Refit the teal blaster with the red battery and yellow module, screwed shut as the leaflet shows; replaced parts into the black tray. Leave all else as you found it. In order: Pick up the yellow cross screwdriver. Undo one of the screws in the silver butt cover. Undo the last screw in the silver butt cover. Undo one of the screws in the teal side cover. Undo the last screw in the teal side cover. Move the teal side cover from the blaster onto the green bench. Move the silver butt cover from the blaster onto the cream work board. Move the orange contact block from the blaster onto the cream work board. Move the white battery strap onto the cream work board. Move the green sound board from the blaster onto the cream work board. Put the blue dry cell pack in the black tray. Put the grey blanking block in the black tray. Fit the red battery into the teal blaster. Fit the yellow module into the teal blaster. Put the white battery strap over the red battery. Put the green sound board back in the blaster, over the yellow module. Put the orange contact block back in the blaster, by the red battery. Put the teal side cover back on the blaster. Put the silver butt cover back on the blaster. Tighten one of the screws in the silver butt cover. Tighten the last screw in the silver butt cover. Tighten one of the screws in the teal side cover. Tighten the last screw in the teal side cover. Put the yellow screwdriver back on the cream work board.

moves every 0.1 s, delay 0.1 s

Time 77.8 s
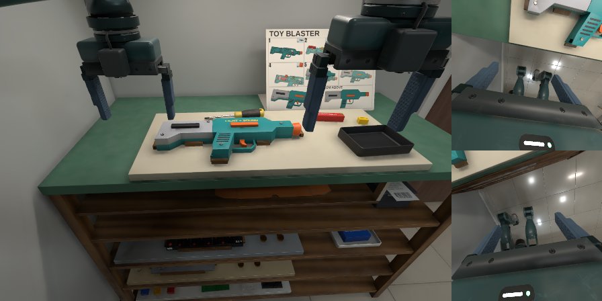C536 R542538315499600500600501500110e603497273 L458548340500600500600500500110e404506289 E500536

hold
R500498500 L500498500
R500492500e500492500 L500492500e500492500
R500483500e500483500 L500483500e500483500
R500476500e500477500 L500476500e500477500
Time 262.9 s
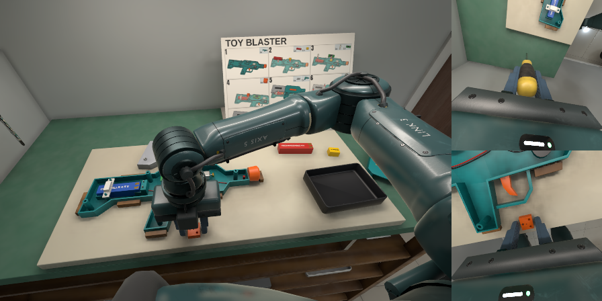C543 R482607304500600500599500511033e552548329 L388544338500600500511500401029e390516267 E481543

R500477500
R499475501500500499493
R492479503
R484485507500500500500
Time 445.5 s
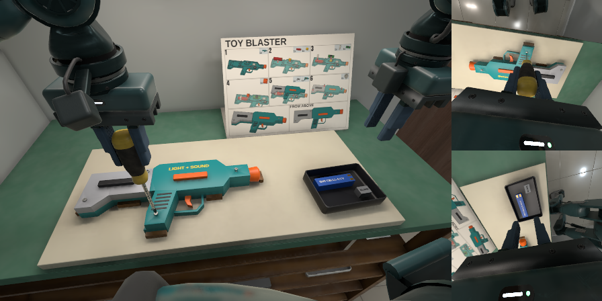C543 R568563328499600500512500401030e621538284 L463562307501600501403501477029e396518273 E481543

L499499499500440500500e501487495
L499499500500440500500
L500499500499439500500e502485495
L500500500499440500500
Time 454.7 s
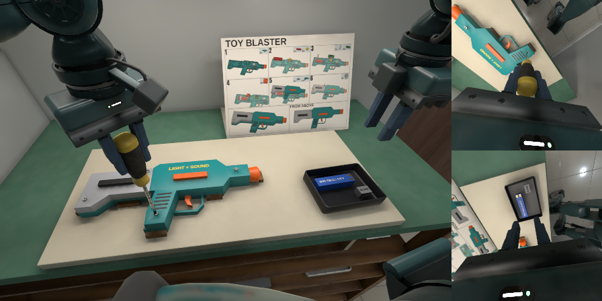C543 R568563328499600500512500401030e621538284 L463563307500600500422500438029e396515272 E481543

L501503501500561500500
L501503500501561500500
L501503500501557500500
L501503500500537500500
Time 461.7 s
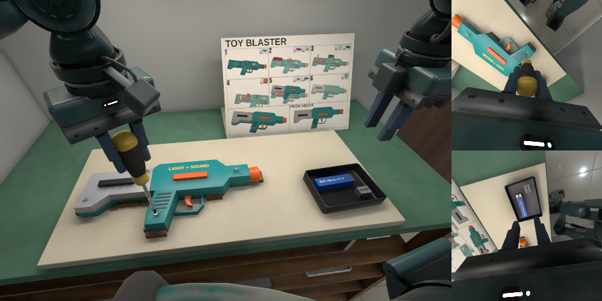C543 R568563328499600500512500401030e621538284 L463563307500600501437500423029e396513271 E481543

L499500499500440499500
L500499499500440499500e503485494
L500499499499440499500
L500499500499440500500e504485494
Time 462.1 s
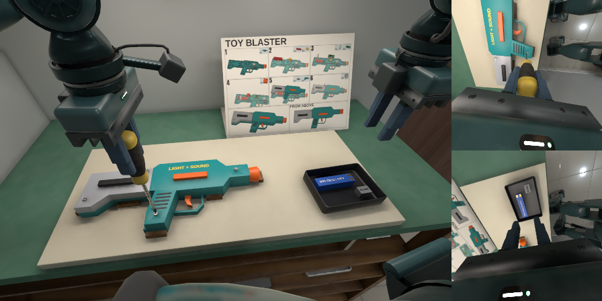C543 R568563328499600500512500401030e621538284 L463563307500600501520501402029e397507268 E481543

L500500500500441500500
L501499500500441500500e506484493
L501500499500440499500
L501499500500439499500e507483492
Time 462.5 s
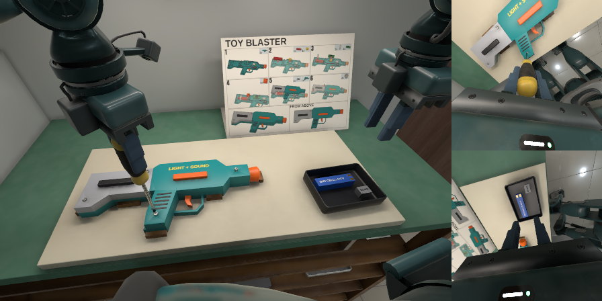C543 R568563328499600500512500401030e621538284 L463562307500600500587500451029e400500266 E481543

L501500500500440499500
L501499500500441499500e509482492
L501500500499440499500
L500499500499439500500e512481491
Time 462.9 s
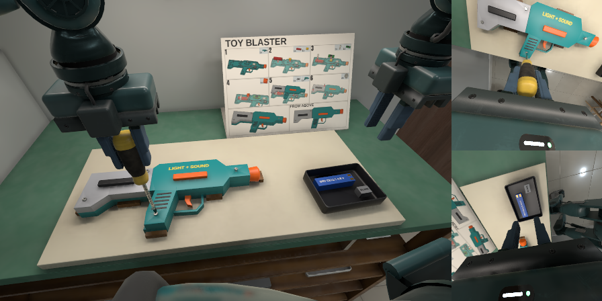C543 R568563328499600500512500401030e621538284 L463563307500600500597500525029e402495263 E481543

L500500500500440500500
L501500501500445500500
L501503500500464499500e509490495
L500505501500489500500
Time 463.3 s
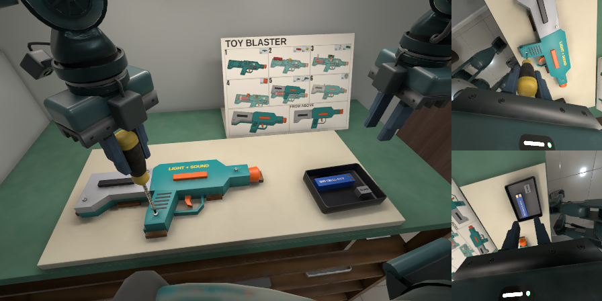C543 R568563328499600500512500401030e621538284 L463563307500600500537500593029e408487260 E481543

L499504500500517500500
L500502500501538500500
L499502499501552500500e487516508
L499502500500559500500
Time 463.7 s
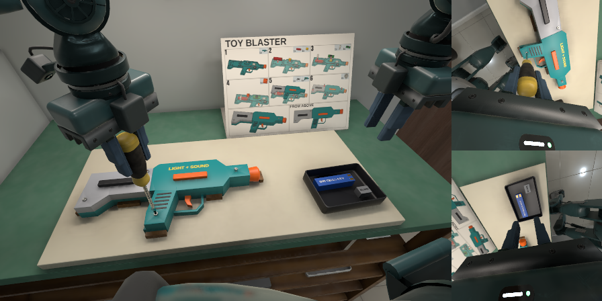C543 R568563328499600500512500401030e621538284 L463564306500600500564500577029e405491262 E481543

L499502500500562500500e489518509
L499502500500562500500
L499502500501561500500e491518507
L499502501501561500500
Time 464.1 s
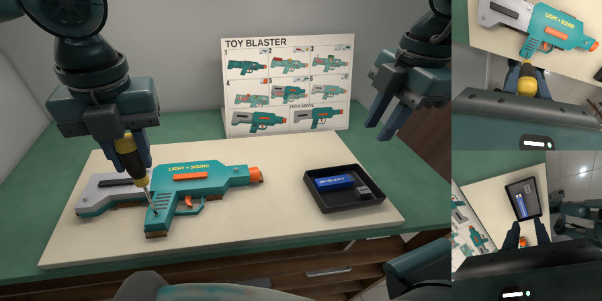C543 R568563328499600500512500401030e621538284 L463564306500600500600500499029e400499265 E481543

L499503501500562500500e493517507
L499503501500563500500
L499503501501563500500
L499503501501562500500e495516506
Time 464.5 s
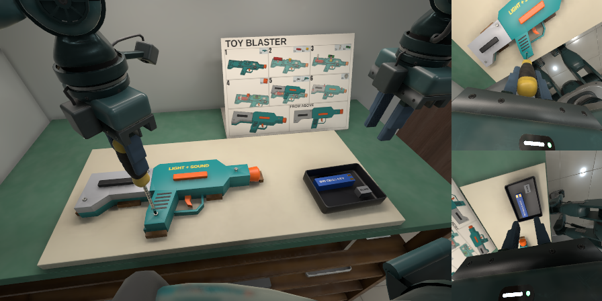C543 R568563328499600500512500401030e621538284 L463564307500600500562500422029e398506268 E481543

L499503501501562500500
L500503501501562501500
L500503501501562501500e497515506
L500503502500562500500
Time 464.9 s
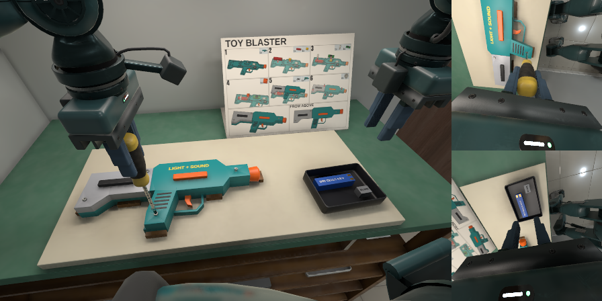C543 R568563328499600500512500401030e621538284 L463563307499600501478500402029e397511271 E481543

L500503501500562500500e497513504
L500503501501562500500
L500503501501563500500
L500503501500563500500e498513504
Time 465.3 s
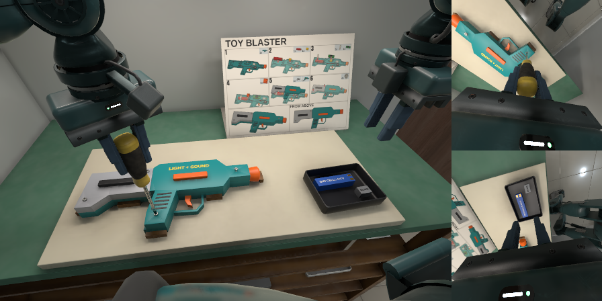C543 R568563328499600500512500401030e621538284 L463563307500600501410500456029e396517273 E481543

L500503501500561500500
L501504500500558500500
L500504500500537500500
L500504500500515500500
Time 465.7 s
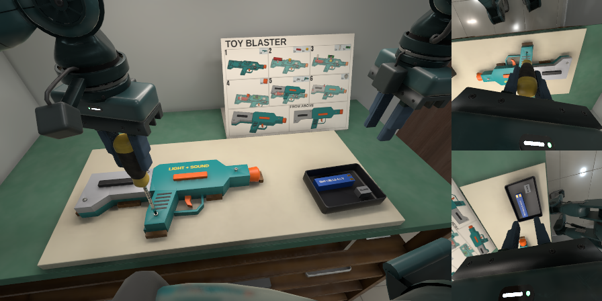C543 R568563328499600500512500401030e621538284 L463564307500600501407500537029e396521274 E481543

hold
hold
L500500500
L500497501500496500500e500494498
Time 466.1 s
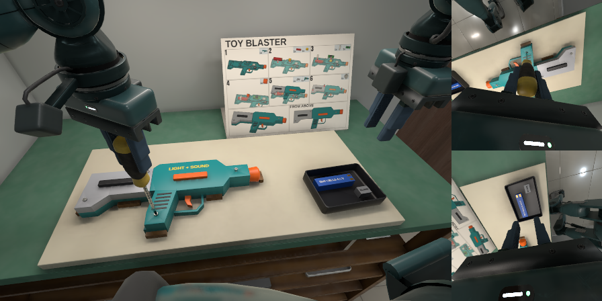C543 R568563328499600500512500401030e621538284 L463564307500600501409500542029e396522274 E481543

L500496501500476499500e500491497
L499497500500454499500e500489496
L499499500500443500500
L499500500500440500500
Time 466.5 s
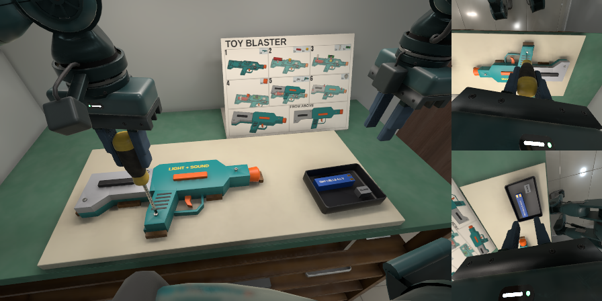C543 R568563328499600500512500401030e621538284 L463563307501600501400501499029e396519273 E481543

L500500500500440500500e501487495
L499500500500440500500
L499499500500440500500e501486494
L500499499500439499500
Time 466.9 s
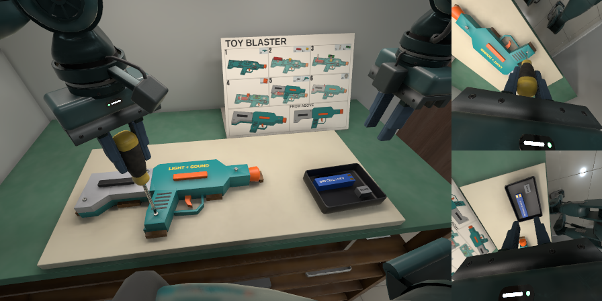C543 R568563328499600500512500401030e621538284 L463563307500600501436500423029e396514271 E481543

L500499499500440499500e502485494
L500500499500440500500
L500500500500440500500e504485494
L500500500500440499500
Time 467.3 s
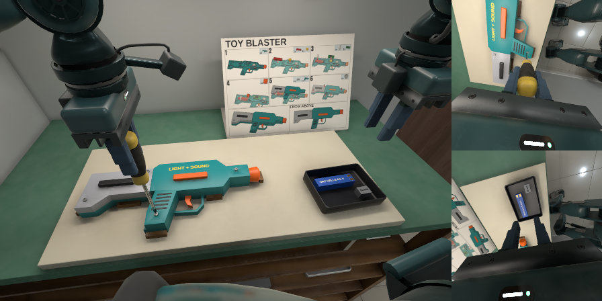C543 R568563328499600500512500401030e621538284 L463563307499600501530501404029e398506268 E481543

L500499499499440499500e504485493
L501499499499440499500
L501499500500441500500e507483493
L501500500500440500500
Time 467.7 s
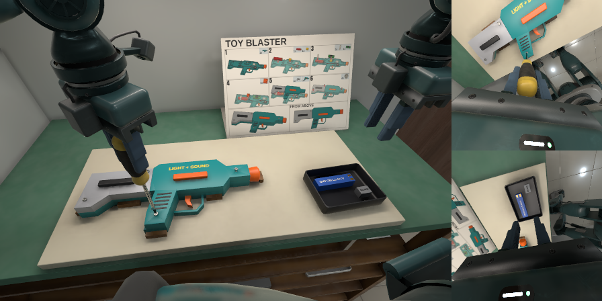C543 R568563328499600500512500401030e621538284 L463563307500600500592500461029e400500266 E481543

L501499500500440499500e508482492
L500499500500440499500
L500500500500440499500e510482491
L501500500500440500500
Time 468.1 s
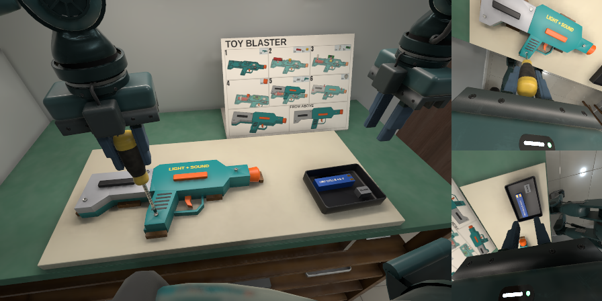C543 R568563328499600500512500401030e621538284 L463563307500600500589500546029e403493262 E481543

L501499500500440500500e514482490
L501500501500445499500
L500503501500465499500
L500505500500490500500
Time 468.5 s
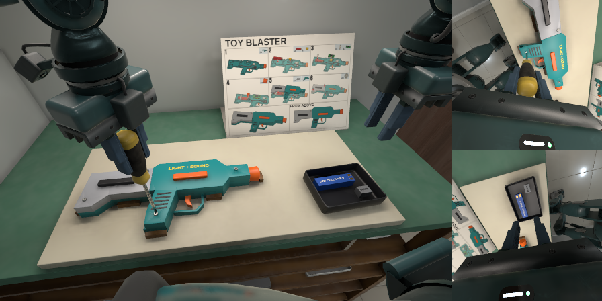C543 R568563328499600500512500401030e621538284 L463563307500600500535500594029e408487259 E481543

L500505499500517500500e497504504
L499505499500538501500e492511507
L499505500500550501500e488516509
L498505500500555501500e488519509
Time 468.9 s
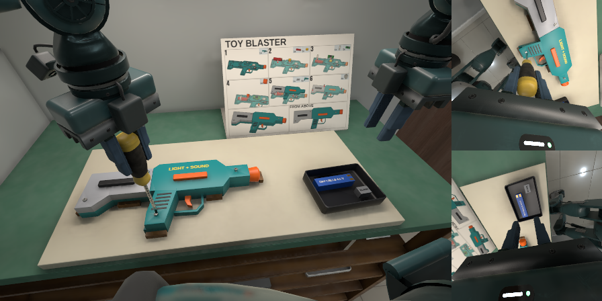C543 R568563328499600500512500401030e621538284 L463563307500600500570500571029e405490261 E481543

L498505500500556501500e489518509
L498505500500556501500e490518509
L498505501500556501500e491517509
L498505501500557501500e492517508
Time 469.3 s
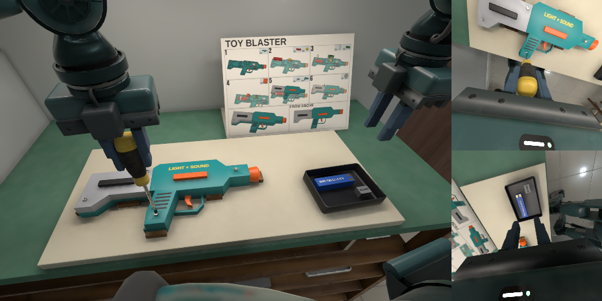C543 R568563328499600500512500401030e621538284 L463564307500600500600500499029e401497265 E481543

L499503500501556500500e492517507
L499503500501556500500
L498503501500556500500e494516507
L499503502500552501500
